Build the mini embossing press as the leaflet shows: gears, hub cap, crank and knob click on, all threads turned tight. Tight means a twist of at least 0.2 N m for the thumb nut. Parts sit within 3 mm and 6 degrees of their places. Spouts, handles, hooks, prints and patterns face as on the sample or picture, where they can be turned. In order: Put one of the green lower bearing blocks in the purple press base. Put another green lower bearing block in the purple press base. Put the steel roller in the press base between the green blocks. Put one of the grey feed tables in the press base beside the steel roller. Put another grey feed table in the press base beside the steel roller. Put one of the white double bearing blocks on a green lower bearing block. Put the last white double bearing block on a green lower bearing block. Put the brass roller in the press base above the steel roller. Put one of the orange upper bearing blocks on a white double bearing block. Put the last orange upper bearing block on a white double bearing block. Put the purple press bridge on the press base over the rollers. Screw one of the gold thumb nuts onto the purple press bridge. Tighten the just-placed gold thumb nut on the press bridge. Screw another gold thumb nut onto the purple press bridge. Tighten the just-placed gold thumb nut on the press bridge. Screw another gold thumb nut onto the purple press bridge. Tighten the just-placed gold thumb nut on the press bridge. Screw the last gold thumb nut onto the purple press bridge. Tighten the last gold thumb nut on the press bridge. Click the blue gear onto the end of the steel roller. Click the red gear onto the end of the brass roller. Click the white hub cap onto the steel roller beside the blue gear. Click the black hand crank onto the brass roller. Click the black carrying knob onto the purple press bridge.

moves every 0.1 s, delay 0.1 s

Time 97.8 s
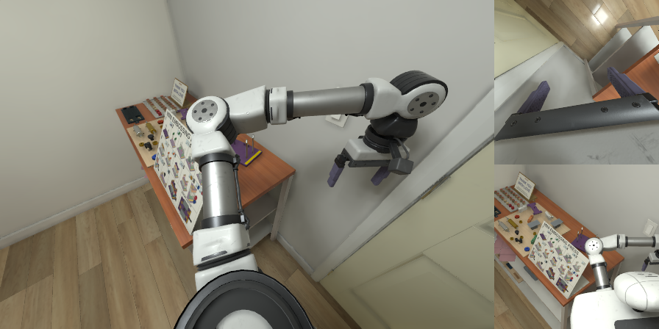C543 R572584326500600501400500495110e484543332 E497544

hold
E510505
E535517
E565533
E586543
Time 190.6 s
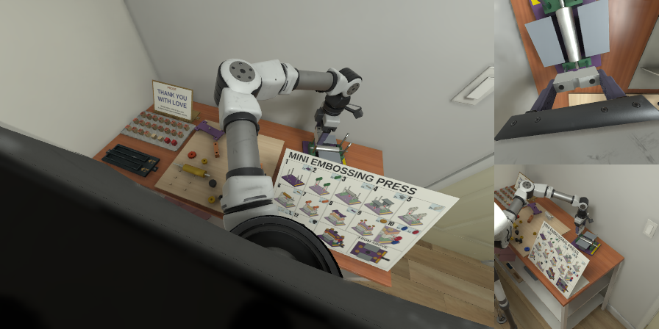C556 R576627377500600501488501401075e497551339 E522556

R500527500
R500525500
R500520500
R500514499
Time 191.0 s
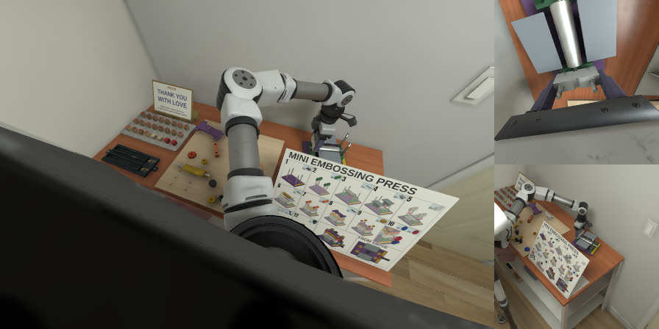C556 R576637377500600501488501401075e497556340 E522556

R500509500
hold
hold
hold
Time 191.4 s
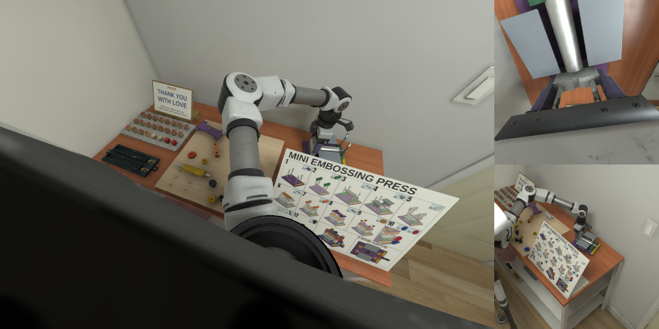C556 R576641377500600501488501401075e498558341 E522556

R500500500499500500510
hold
hold
hold
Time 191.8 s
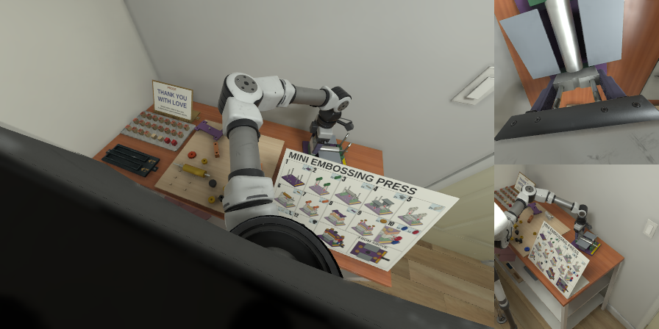C556 R576641377500600500488500401077e498558341 E522556

hold
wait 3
R500492500
R500482500
R500472500
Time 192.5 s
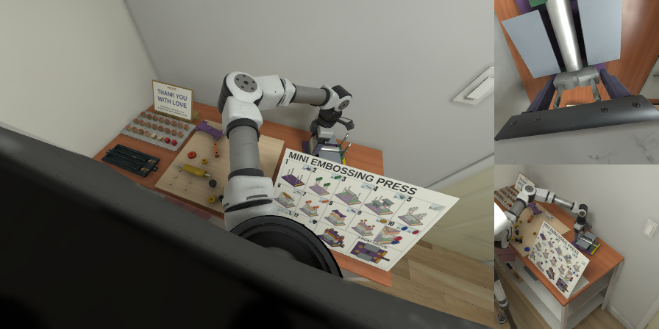C556 R576639377500600500488500401085e498558340 E522556

R500467500
R499465500
R495466501500498500511
R480475506500493500500
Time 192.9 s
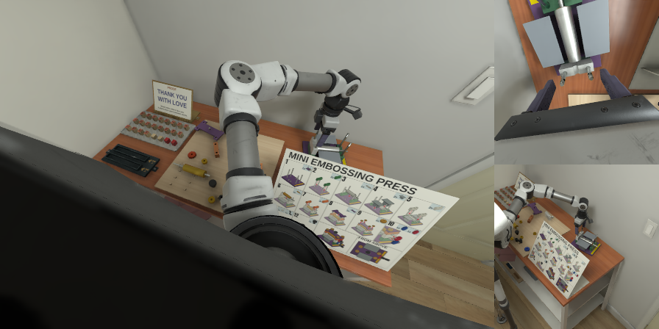C556 R576626377500600500488500401085e496551339 E522556

R464485512500487500500
R451493516500483500500
R446495518500481500500
R444497518500480500500
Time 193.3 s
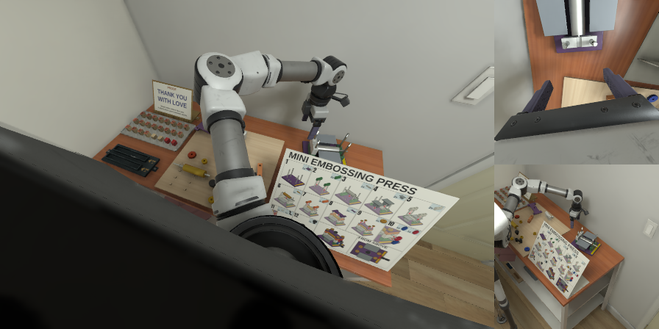C556 R560620382500600501507501400096e487546336 E522556

R444499518500480500500
R444500518500480500500
R444501518500480500500e474496487
R444502518500480500500e476497487
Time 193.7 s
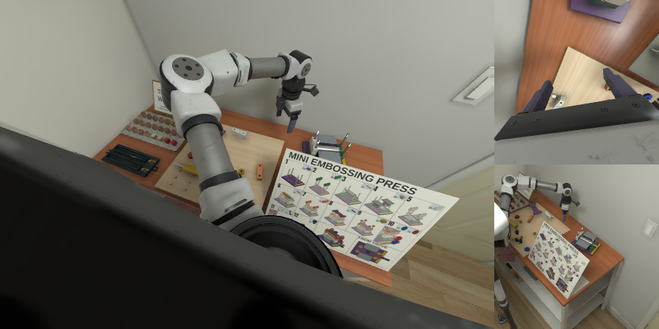C556 R537619389500600501535501406096e473545330 E522556

R444503518500480500500
R445507517499480500500
R447511517500481500500
R452519516500481501500
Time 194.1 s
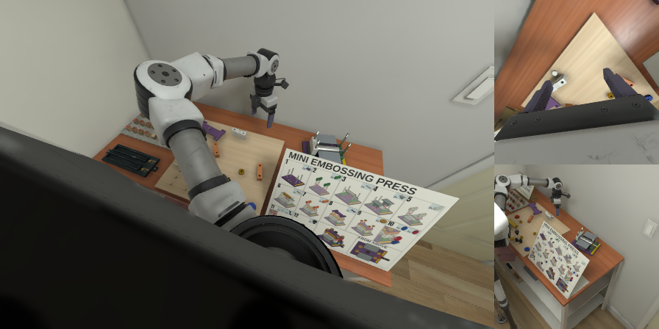C556 R514622396501600500560500420096e463545325 E522556

R456527514500480501500
R462533512500481500500
R467533510500483500500
R477526507500488500500
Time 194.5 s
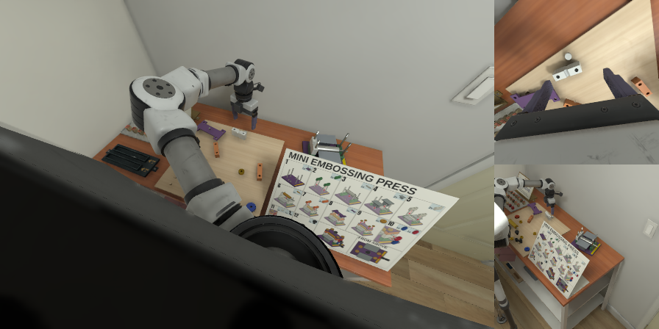C556 R496633402500600500580500439096e458551324 E522556

R485518505500492501500
R493509503
R498503501501499500500
hold
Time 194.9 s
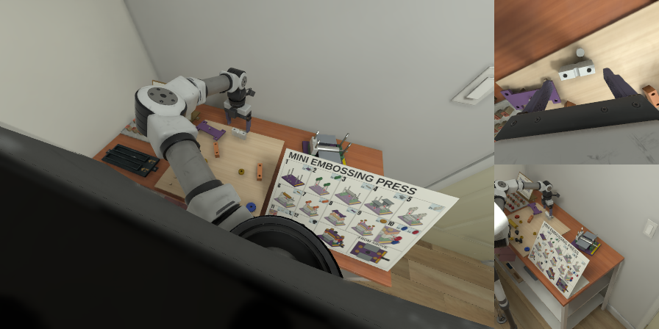C556 R491639404500600500585500448096e457556324 E522556

hold
hold
hold
R500508500500499500500
R500515499
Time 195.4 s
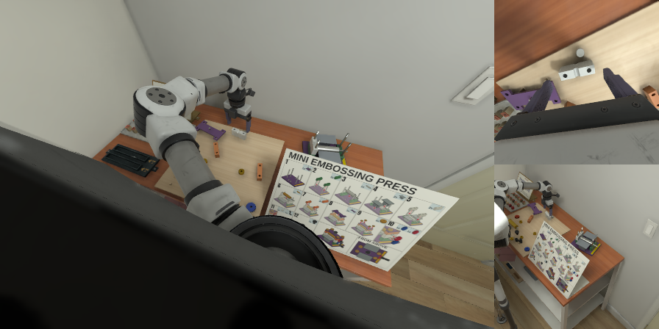C556 R491639404500600501585500448096e457556324 E522556

R500520499
R500520500
R500519500
R500515499
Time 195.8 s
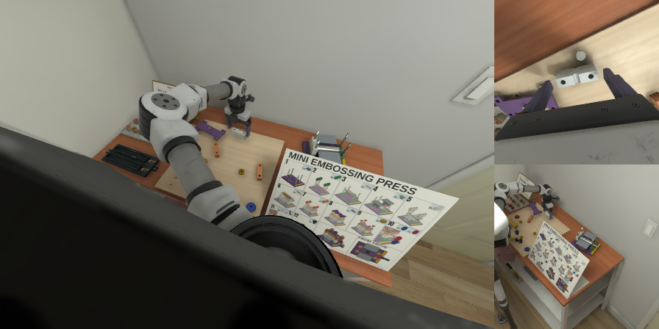C556 R491647403500600500586500449096e457560325 E522556

R501508500
R500503500
hold
R500500500500500500466
hold
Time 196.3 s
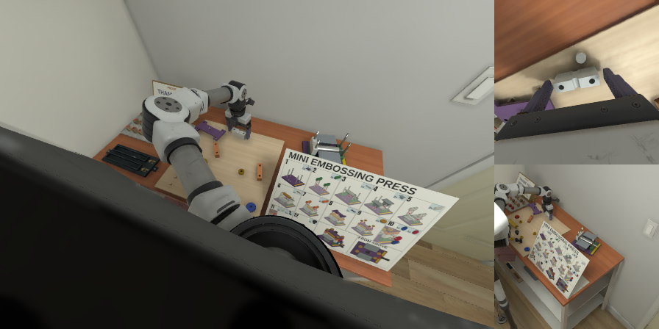C556 R491650403500600500586500449096e457562326 E522556

hold
hold
hold
hold
hold
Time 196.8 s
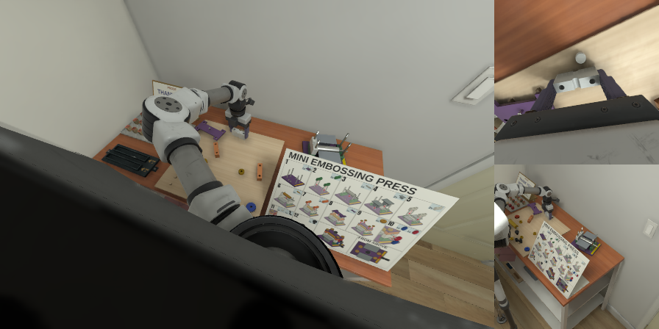C556 R491650403500600500586500449075e457562326 E522556

hold
R500492500500500500490
R503483499500501500490
R513473497500504500490
R525467494500507500500
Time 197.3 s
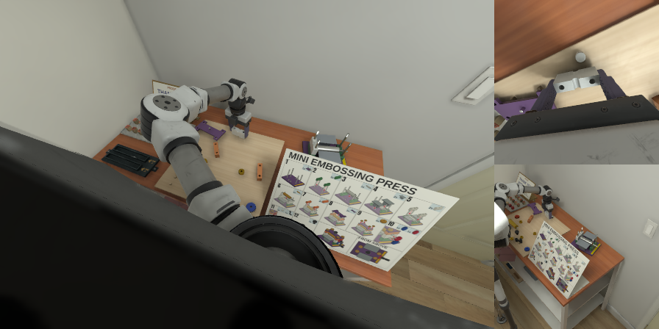C556 R491647403500600500586500448075e457560325 E522556

R535465491500510500500
R541466489500512500500
R545469488500513500500
R548473487500514500500
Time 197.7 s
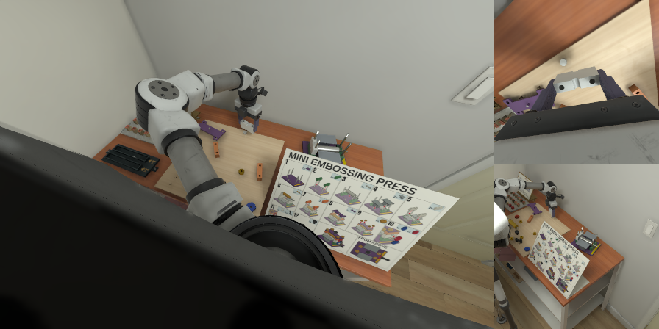C556 R504634400500600501578501438075e460552325 E522556

R550479487499514500500
R551483487499515500500
R553487486500516500500
R553489486500516500500
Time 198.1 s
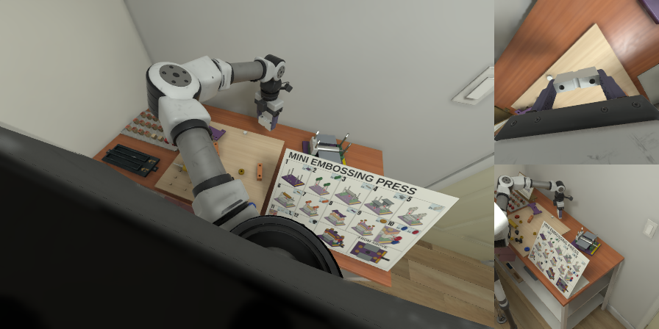C556 R525624395500600500564500423075e468546328 E522556

R553490486500516500500
R554491486500515499500
R554492485500515500500
R553493485500516500500
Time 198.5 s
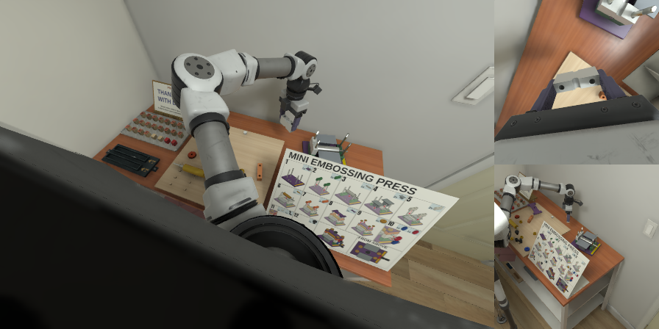C556 R547620389500600501545501411075e479545333 E522556

R554493486500516500500
R554495486500516499500
R554496486500515500500
R554497486500515500500
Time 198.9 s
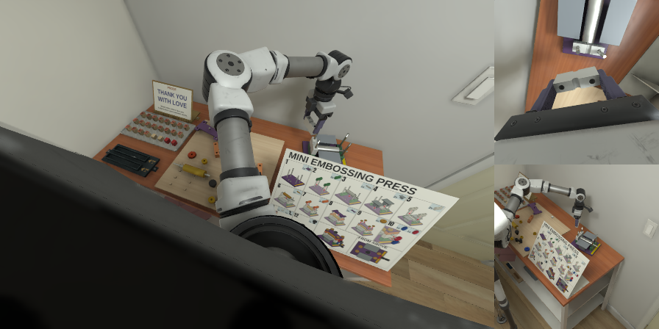C556 R569618383500600500523500403075e493546337 E522556

R554498486500515500500e544503504
R553499486500515500500
R550501486501514500500
R545503488501512499500
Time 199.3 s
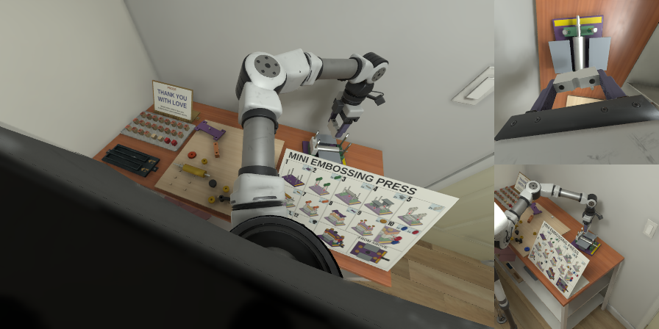C556 R591617377500600500502500400075e511548339 E522556

R533503491500508499500
R521503495500505500500
R509502498
R503501499
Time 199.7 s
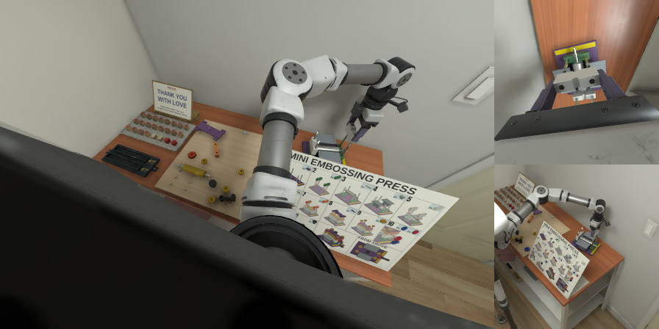C556 R606618374500600501489501401075e523551339 E522556

hold
hold
hold
R500499500
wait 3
R500503500500501499500
R500506500
